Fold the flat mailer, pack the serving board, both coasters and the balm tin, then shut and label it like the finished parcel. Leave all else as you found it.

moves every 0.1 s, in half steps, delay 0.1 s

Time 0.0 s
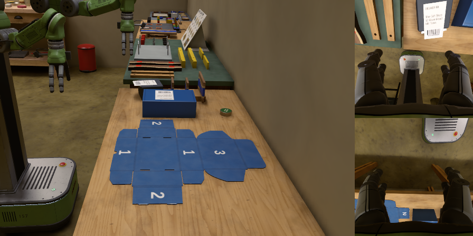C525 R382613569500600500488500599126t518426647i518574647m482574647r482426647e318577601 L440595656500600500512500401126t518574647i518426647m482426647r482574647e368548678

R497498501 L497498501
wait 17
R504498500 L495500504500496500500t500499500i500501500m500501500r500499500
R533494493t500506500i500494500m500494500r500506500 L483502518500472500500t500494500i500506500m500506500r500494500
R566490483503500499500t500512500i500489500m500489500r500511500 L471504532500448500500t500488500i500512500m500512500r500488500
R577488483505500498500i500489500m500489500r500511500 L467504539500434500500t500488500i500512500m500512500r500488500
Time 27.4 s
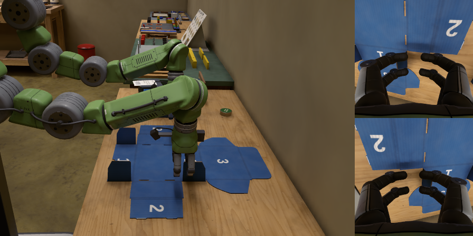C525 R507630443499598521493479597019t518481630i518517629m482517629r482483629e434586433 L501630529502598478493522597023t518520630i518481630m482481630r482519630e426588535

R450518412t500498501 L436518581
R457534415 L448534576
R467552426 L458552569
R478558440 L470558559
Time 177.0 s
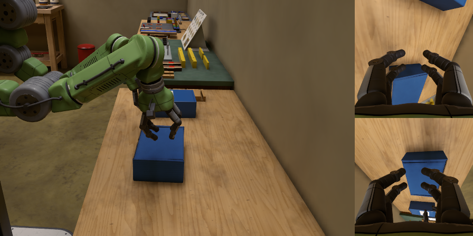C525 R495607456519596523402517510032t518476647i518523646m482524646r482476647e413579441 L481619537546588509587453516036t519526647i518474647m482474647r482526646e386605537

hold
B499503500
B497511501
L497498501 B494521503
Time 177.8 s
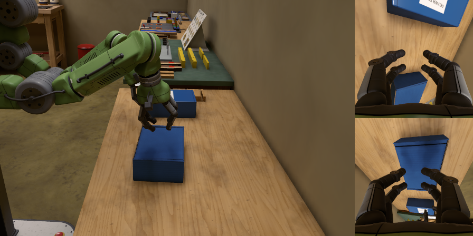C525 R491607473519595523402517508032t518476647i518523646m482524646r482476647e410579454 L476619554546588510587453517036t519526647i518474647m482474647r482526646e382604550

B483560508
B482563509
B481565510
B482566509
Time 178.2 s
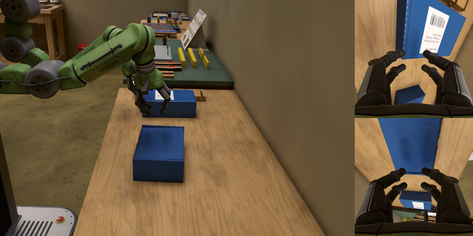C525 R485607502518596523402517506032t518476647i518523646m482524646r482476647e404579480 L468620583546588511586453519036t519526647i518474647m482474647r482526646e374604575

B482564509
B483561509
B484557508
B486551507
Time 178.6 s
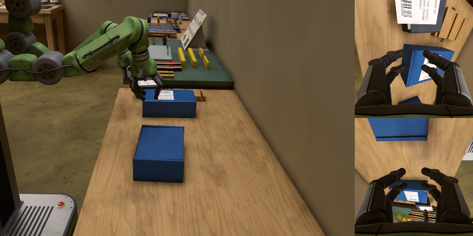C525 R478606534517596524402517503032t518476647i518523646m482524646r482476647e398579509 L458620614545588511586453522036t519526647i518474647m482474647r482526646e365604603

B488542506
B490533505
B493524503
B496514502
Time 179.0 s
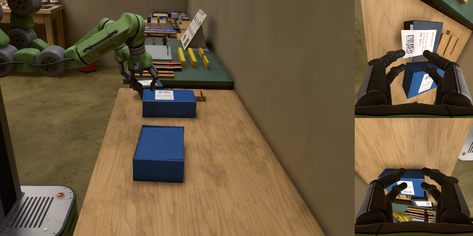C525 R472606553517596524402517502032t518476647i518523646m482524646r482476647e392579529 L452620633545588512585453523036t519526647i518474647m482474647r482526646e358604622

hold
hold
hold
hold
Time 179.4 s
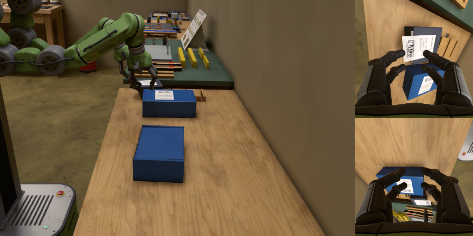C525 R472607554517596524401517501032t518476647i518523646m482524646r482476647e391579532 L451620635545588513585453523036t519526647i518474647m482474647r482526646e357604626

hold
hold
hold
hold
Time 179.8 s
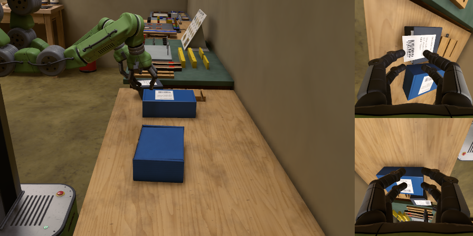C525 R472606555517596524402517501032t518476647i518523646m482524646r482476647e391579532 L451619635545588512585453523036t519526647i518474647m482474647r482526646e357604626

hold
L498526504501500498500
L494554511500500496500
L493558512501500494500
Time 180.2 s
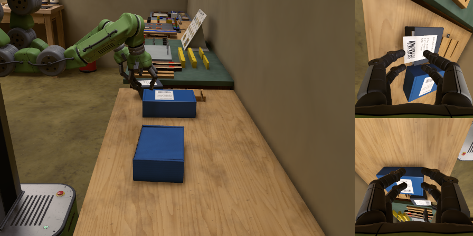C525 R472607555517596524401517501032t518476647i518523646m482524646r482476647e391579532 L451623635546588513585453523036t519526647i518474647m482474647r482526646e356605626

L497544510
L499526506
L503510504501500498500
L510502503
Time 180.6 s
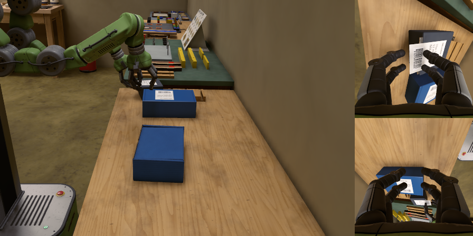C525 R472606555517596524402517501032t518476647i518523646m482524646r482476647e391579532 L451631637548587513584451523037t519526647i518474647m482474647r482526646e351610626

L514500503t500497500i500503500m500503500r500498500
L516500504t500495500i500505500m500505500r500496500
L518498505499500497500i500505500m500505500
L512498504500500496500t500496500i500504500m500504500r500496500
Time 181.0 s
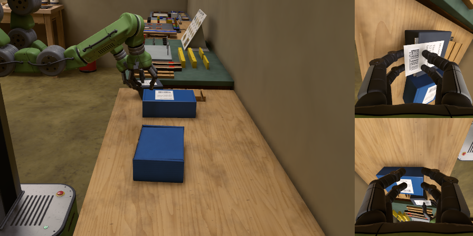C525 R472607555517596524401517501032t518476647i518523646m482524646r482476647e391579532 L454632638548587513584450522030t519523646i518477647m482477647r482524646e353609627

Lt500497499i500504499m500504499r500497499
Lt500492498i500512496m500512496r500489497
L496496500502500496500t500499500i500502500m500502500r500499500
L496496500501500494500t500495499i500507498m500507498r500493498
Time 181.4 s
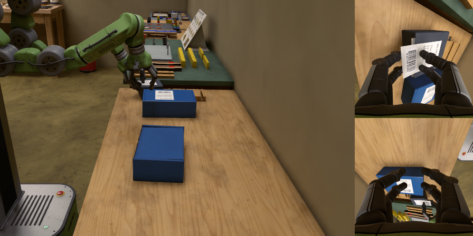C525 R472607555517596524401517501032t518476647i518523646m482524646r482476647e391579532 L456632638550586513583449522021t519519646i518482646m482482646r482519645e354609627

L494496499503500490500t500504501i500494502m500494502r500504502
L492494498503500486500t500503501
L490492497506500480500t500500501i500499502m500499502r500501502
L488492496505500478500t500496501i500503501m500503501r500497501
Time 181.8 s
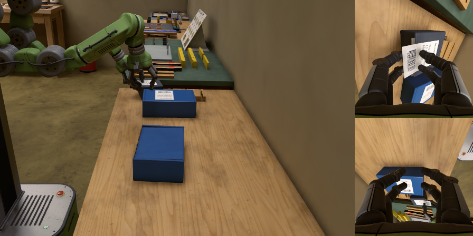C525 R472607555517596524401517501032t518476647i518523646m482524646r482476647e391579532 L455630638557581515578441521022t519519646i518482646m482482646r482519646e350611626

L488494496505500478500r500495500
L490494497505500478500t500497499i500505498m500504498r500495498
L489496499507500479500t500492497i500512496m500512496r500488496
L492498498504500484500t500495500i500505500m500505500r500496500
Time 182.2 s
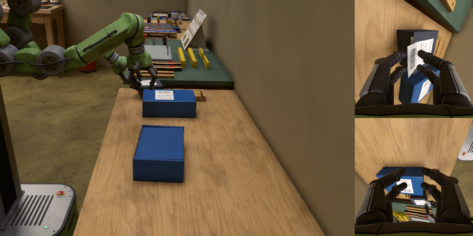C525 R472606555517596524401517501032t518476647i518523646m482524646r482476647e391579532 L453629638569570519568429518012t519514646i518486646m482486646r482514646e340614626

L494498499502500488500t500497501m500502501
L494500499503500490500t500499502i500501502m500501502r500500502
L494502499503500490500t500496501i500503501m500503501r500497501
L494504499503500490500t500495500i500505500m500504500
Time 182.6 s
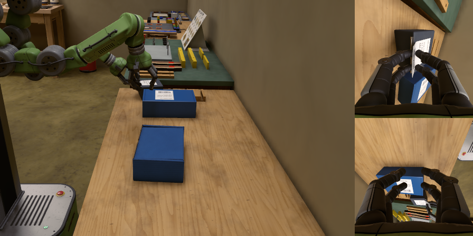C525 R472607555517596524401517501032t518476647i518523646m482524646r482476647e391579532 L452629638574564520562423516002t519510647i518491647m482491646r482510646e334616626

L494504499503500490500t500495500m500505500r500495500
L496500500502500492500t500495498i500506497m500506498r500495498
Lt500489494i500516491m500515492r500485492
Lt500483490i500525485m500523486r500477486
